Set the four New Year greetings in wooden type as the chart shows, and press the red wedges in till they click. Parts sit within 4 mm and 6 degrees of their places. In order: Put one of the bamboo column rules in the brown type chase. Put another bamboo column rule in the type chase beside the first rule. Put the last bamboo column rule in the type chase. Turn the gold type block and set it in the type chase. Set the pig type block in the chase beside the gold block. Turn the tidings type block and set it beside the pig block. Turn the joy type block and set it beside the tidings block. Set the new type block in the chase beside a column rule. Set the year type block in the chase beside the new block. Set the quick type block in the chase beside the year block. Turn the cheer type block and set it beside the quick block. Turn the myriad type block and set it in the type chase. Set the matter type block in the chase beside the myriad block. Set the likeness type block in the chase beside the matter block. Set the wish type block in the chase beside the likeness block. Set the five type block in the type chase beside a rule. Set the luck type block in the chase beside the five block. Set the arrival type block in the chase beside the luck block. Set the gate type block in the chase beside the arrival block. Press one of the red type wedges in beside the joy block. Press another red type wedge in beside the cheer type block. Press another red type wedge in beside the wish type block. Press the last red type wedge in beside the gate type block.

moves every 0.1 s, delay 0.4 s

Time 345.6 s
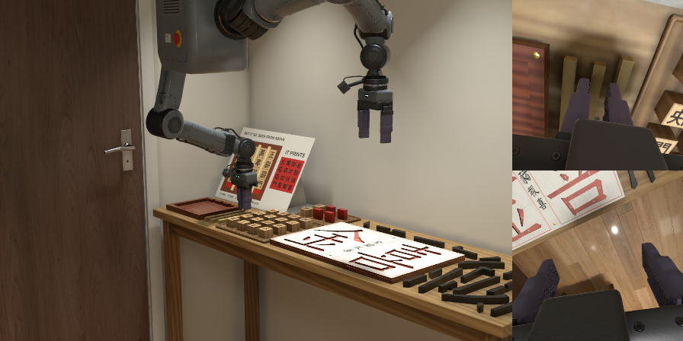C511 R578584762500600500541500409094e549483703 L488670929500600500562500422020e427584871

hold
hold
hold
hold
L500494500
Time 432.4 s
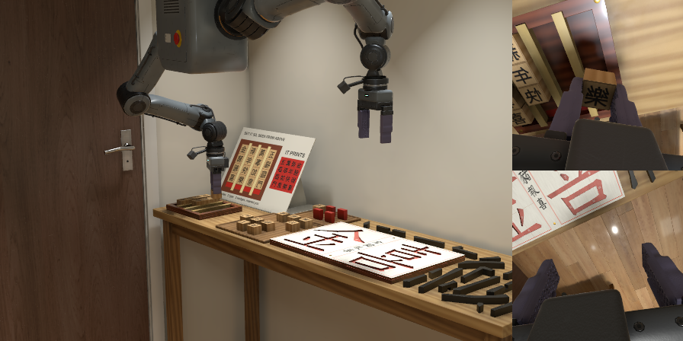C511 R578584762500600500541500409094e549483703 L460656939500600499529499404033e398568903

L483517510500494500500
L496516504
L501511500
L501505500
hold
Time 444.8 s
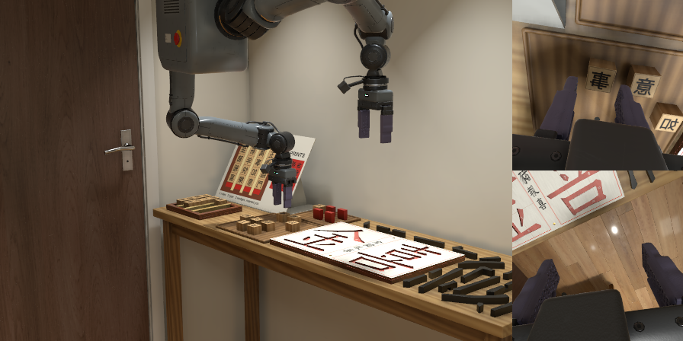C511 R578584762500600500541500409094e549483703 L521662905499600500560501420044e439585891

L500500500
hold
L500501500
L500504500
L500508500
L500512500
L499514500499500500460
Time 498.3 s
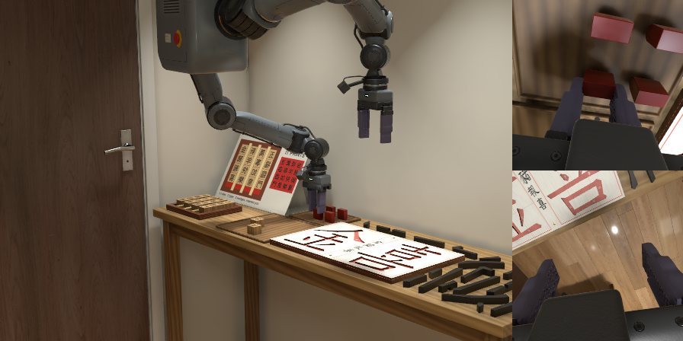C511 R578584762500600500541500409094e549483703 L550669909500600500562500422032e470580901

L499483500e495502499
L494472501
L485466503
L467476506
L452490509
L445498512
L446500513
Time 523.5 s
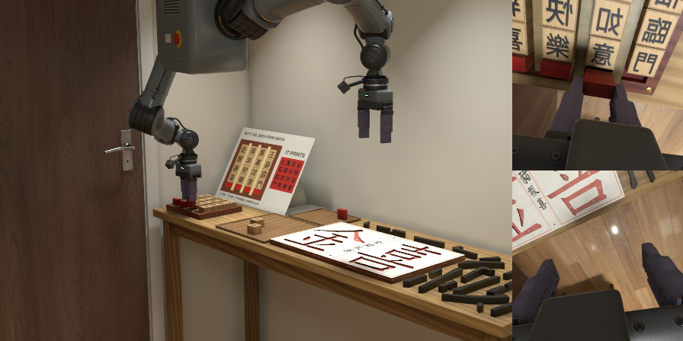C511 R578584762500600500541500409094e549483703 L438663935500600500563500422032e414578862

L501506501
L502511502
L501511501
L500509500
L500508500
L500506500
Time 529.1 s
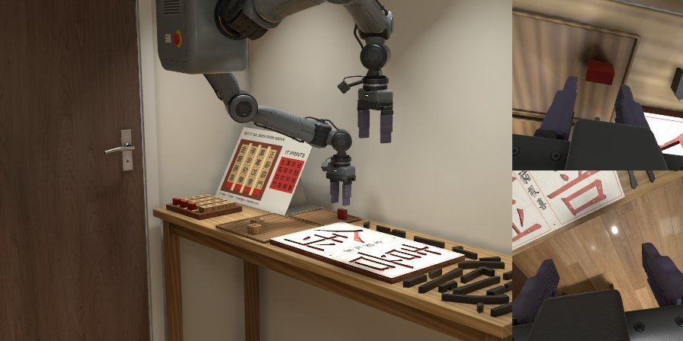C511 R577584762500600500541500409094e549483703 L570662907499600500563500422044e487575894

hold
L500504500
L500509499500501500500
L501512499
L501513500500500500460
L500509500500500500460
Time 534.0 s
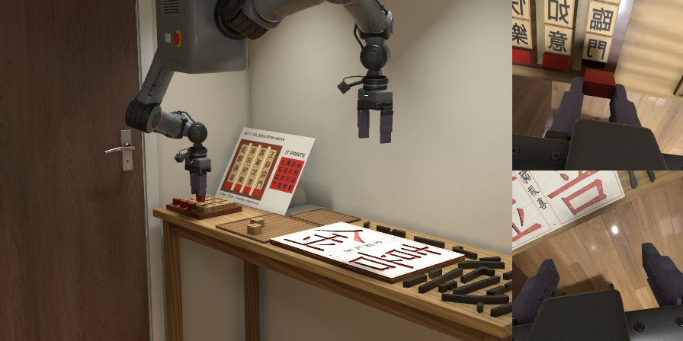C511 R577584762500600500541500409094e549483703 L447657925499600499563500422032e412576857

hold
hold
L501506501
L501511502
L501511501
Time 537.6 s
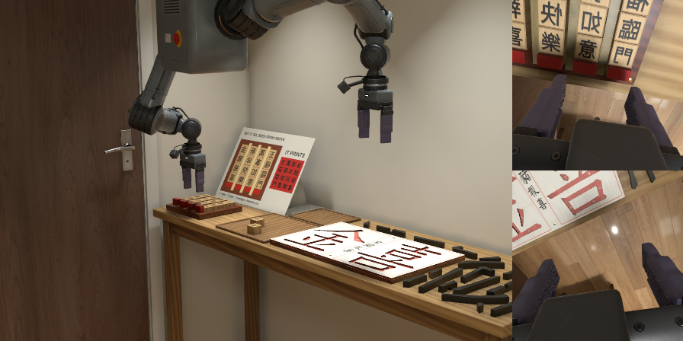C511 R578584762500600500541500409094e549483703 L442652934501600500562500422074e413578865

L499500501
hold
L500500500
hold
hold
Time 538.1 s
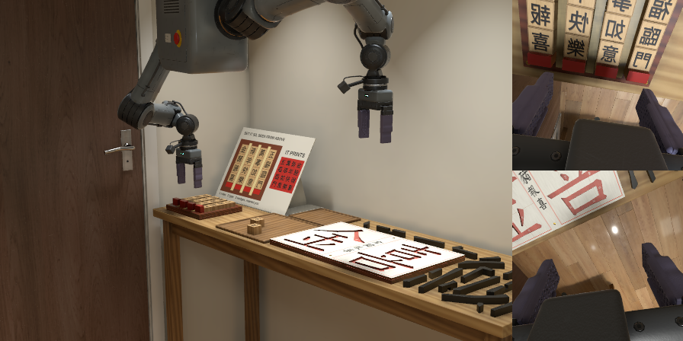C511 R578584762500600500541500409094e549483703 L439650940500600500562500422094e403575875

hold
hold
hold
hold
hold
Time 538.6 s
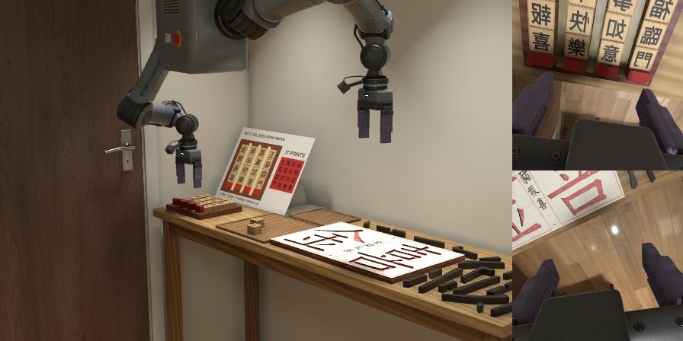C511 R578584762500600500541500409094e549483703 L438650940500600500562500422094e403575876

hold
hold
hold
hold
hold
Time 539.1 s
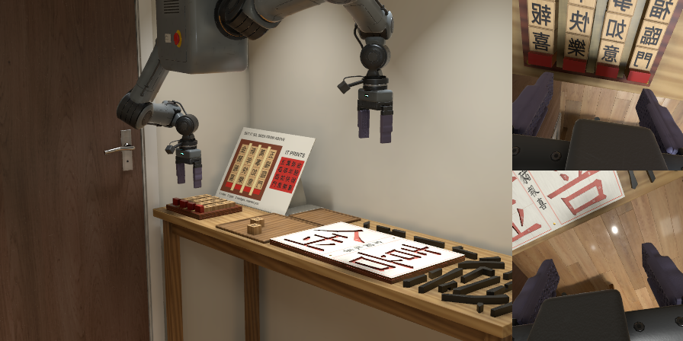C511 R578584762500600500541500409094e549483703 L438650940500600500562500422094e403575876

done
